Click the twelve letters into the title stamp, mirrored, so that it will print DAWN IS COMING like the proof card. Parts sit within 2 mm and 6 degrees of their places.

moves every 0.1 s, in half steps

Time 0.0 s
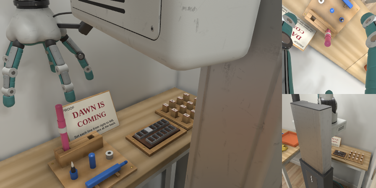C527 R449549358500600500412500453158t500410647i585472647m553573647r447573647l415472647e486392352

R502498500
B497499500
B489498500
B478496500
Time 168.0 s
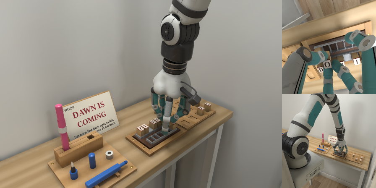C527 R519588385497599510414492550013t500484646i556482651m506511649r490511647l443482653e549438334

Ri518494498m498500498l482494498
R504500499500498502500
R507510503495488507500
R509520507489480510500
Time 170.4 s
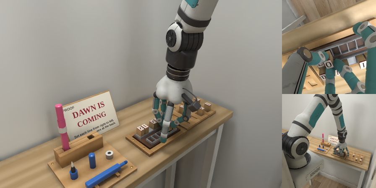C527 R520593387492599507417490555014t500484646i571477649m509511649r494513647l428477651e550442339

R502506500
hold
hold
R502504498
R502510498
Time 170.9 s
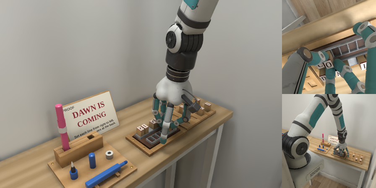C527 R520594387492599508417489555014t500485645i571477649m510511649r494513647l428477651e549443339

R502512500
R504516499
R502518498
R502518498
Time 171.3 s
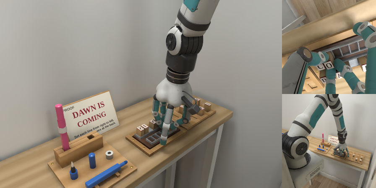C527 R520596387492599508417489555014t500485645i571477649m510512649r495514647l428477651e549444340

R502516498
R502512498i517495495m493494496l483494494
R502506498m489491493
R502500498i516495494m486489491l484495494
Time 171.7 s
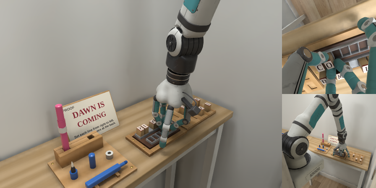C527 R520596387492599508417489555014t500485645i583474646m511511649r495514646l416473648e549444340

R502498498i512496494m484491491l487496494
Ri511496494m483492491l489497494
Ri511496493m482492490l491497494
hold
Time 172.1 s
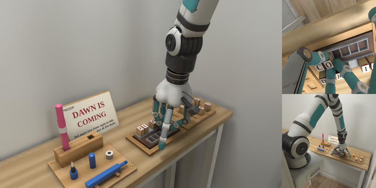C527 R520596387492599508417490555014t500485645i596469639m509511649r494513647l403468641e549444340

Rt500505496i494501505m503504500r507486490l507502503
Rt500487499i494501505m505506500r496506500l513504507
Rt500490497i493502505m505506500
Rt500488498i491503506m504506501r496507500
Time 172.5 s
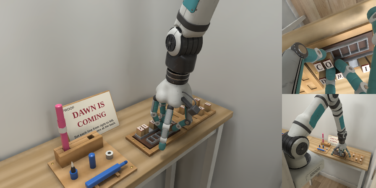C527 R520596387492599507417490555024t500476644i593469642m513515648r493515645l411471645e549444340

Rt500499501m500501501r495508502
Rt500504502m498498500r495507502
Rt500506502i497501501r496505504
Rt500504501r499500503
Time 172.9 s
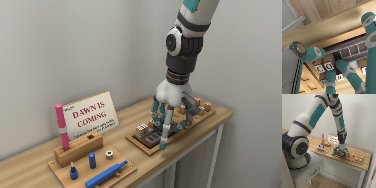C527 R520596386492599507417490555027t500476645i586472647m513515649r491518645l414472646e549444340

Rm499499500r502496501
Rr502495501
hold
hold
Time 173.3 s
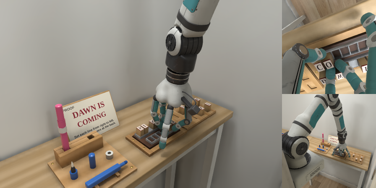C527 R520596387492599508417489555022t500478646i585472646m512515649r493515648l414472646e549444340

Rr499499499
R504496497t500496501i498501500m503507498r499496499l502501500
R504474499i495502500l505502500
R507452505502498500500t500496501i492503500r499497499l508503500
R526452527i491503500l509503500
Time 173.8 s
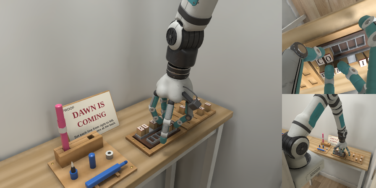C527 R520591387492599508417489554027t500474647i580474647m515520647r492512647l420474647e551440337

R546468554502498498500i490503500l510503500
R559484572502496498500i490503500l510503500
R563494576i490503500l510503500
R563498574502498498500i490503500l510503500
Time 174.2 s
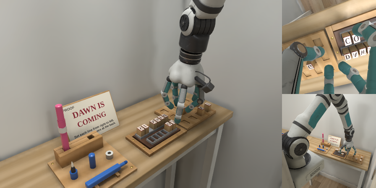C527 R532586401493599509416490553029t500473647i567478647m515521647r492512646l432478647e558441341

R563498574502496498500i489504500l511503500
R563498576i489504500l511504500
R563500574502498500500i489504500l511504500
R556506565504496497500i489503500l511504500
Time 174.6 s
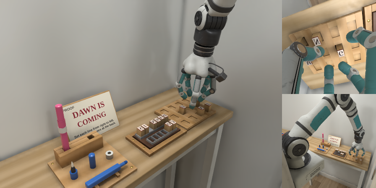C527 R545587418494599509414490551029t500473647i554483647m515521647r492512646l445482647e566446349

R546512554i489503500l511503500
R529520536i489503500l511503500
R517526520502498500500i489504500l511504500
R507518505i489504500l511504500
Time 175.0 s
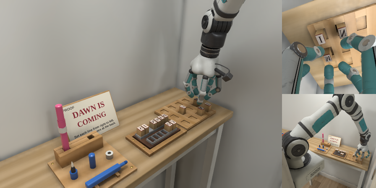C527 R552591427495599510413490549029t500473647i541486647m515521647r491512646l458486647e569453354

R502504500i489504500l511504500
Ri489504500l511504500
Rt500501499i495502499m500499499r498503500l505502499
Rt500501500i493502500m501500500r493510500l507502500
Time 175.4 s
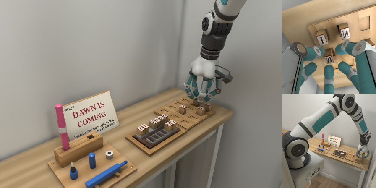C527 R552592427495599511413490548029t500474647i530491647m515521647r491512646l470491647e569453354

hold
Rm500501500l504501500
R500498498t500499500
hold
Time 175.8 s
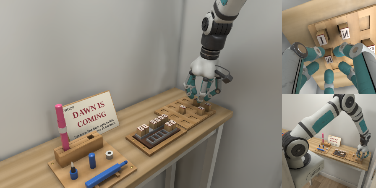C527 R552592427495599511413490548036t500474647i525492647m515521646r485521646l474492647e569453354

hold
hold
R494506501t500504500i496501500m498497500r502497500l504501500
R488514504t500507500i493502500m496495500r504494500l507502500
R492522503t500510500i490503500m495492500r506492500l510503500
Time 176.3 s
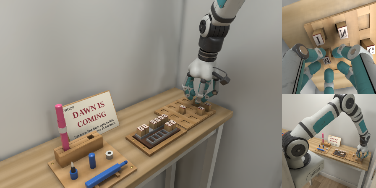C527 R551594428495599511413490548028t500478647i521493647m513518647r487518647l479493647e568455355

R498522500t500508500i494502500m494491500r506491500l510503500
R502514498t500505500i494502499m497496500r503496500l506502500
R502504498t500500499i495502499m497496499r500499499l501501499
Rt500511494i485505491m492489492r510486490l515505491
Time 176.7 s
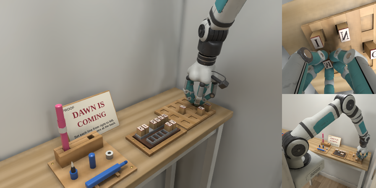C527 R551597428495599511413490548017t500483647i513496647m509512646r490515647l484495647e568457356

Rt500520487i474508481m485479481r517475479l527508480
R500498498t500522486i474508479m484479480r518473477l529509478
R500492500t500517490i481506487m488485488r513479484l523507485
R502482500t500518489i481506486m488485487r514478483l524507483
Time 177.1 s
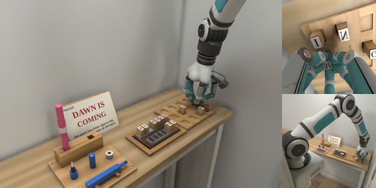C527 R550596428495599511413490548012t500485646i511497644m507509644r492514646l486496646e568457356

R502472498i480506486m487485487r514477482
R499458496
R492450489500502498500
R473460464
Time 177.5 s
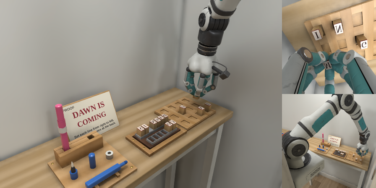C527 R549588426495599511413491549012t500485646i511497644m507509644r492514646l486496646e568451352

R452478436
R440490420
R435496414m487486487r513476482l525507482
R435500412
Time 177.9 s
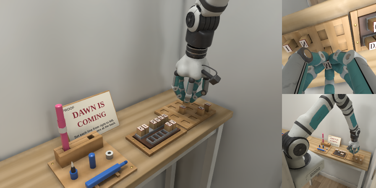C527 R536586409496599511413491549012t500485646i511497644m507509644r492513646l486496646e561443345

R435500412500502500500
R435498414
R438498418498500498500
R447500429t500520488i479506485m486485486r514474480l527507481
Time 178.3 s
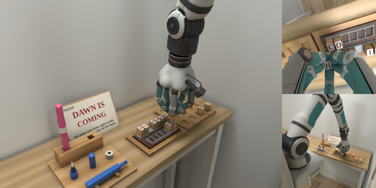C527 R521586390497599511414492550012t500485646i511497644m507509644r491513646l486496646e552438336

R459502441t500519488i480505486m487486487r513475481l525507482
R472506460m487487488
R482510476
R494508489
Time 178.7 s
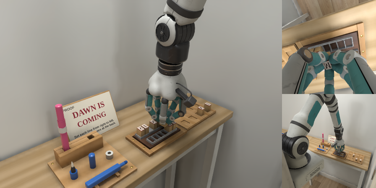C527 R515588383497599510414492550012t500485646i511497644m507509644r491513646l486496646e547438333

hold
hold
Ri481504487r512475481
R502498500500502500500
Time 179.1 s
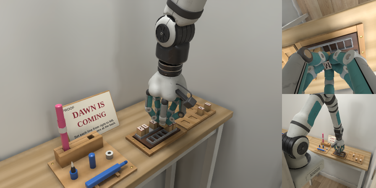C527 R516588383497599510414492550012t500485646i511497644m507509644r491513646l486496646e547438333

hold
Ri507498500m500499500l493498500
hold
Ri513496505l483495506
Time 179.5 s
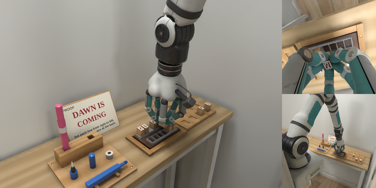C527 R515588383497599510414492551013t500485646i516495644m509510645r491513646l481494646e547438333

Ri517495507m498499499l483494506
Ri517494506m496498498l483494505
Ri518494504m495498497l482494503
Ri518494503m494497496l482494502
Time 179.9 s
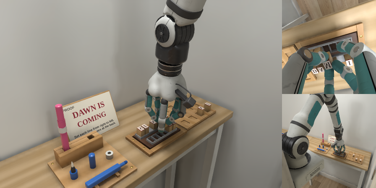C527 R515588383497599510414492551013t500485646i536488652m508510644r491513646l459487653e547438333

Ri518494502m493497495l482494501
Ri518494501l482494500
Ri518494499m493496495r513475481l481494498
Ri518494498m493495496l482494497
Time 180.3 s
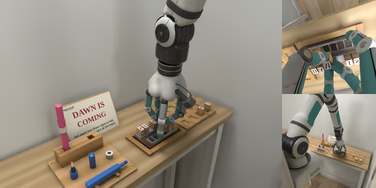C527 R515588383497599510414492551013t500485646i558481653m507510643r490513646l437479653e547438333

hold
hold
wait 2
R504498499
hold
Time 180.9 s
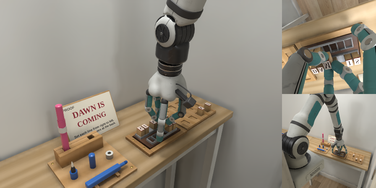C527 R516588383497599510414492550012t500485646i568478652m507509644r490513646l427476651e547438333

hold
hold
R504510501497498496500
R507524503495498493500
R505526503
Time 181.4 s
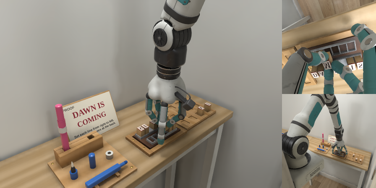C527 R516592383500600508413496550012t500485646i568478652m507509644r490513646l427476651e546441335

R502518500
R504512497500500500500
R504508499
R502504500
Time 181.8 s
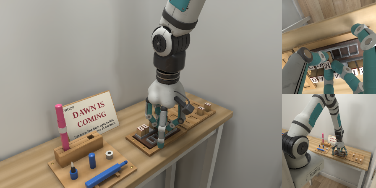C527 R516594383501600508413497550012t500485646i568478652m507509644r490513646l427476651e545443336

hold
hold
hold
R502504500
R502510500
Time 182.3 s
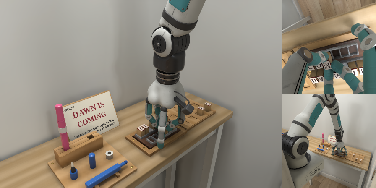C527 R516594383501600508413497550012t500485646i568478652m507509644r490512646l427476651e544443337

R504512499
R504514499
R502518498
R502520498
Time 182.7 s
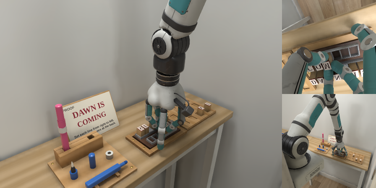C527 R516596383501600508413497550012t500485646i568478652m506509643r490512646l427476651e544444337

Ri517494495m501500501l482494494
Rm502501502
R504506499i516495494m502502502l482494492
R504500499i513496494l487496493
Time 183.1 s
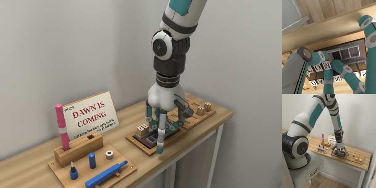C527 R516596383500600509413496550013t500484646i584473647m508509645r490512645l410471645e544444337

R502500500i512496493m499502500l488496492
R502500498i512496493m498500499l489497492
hold
hold
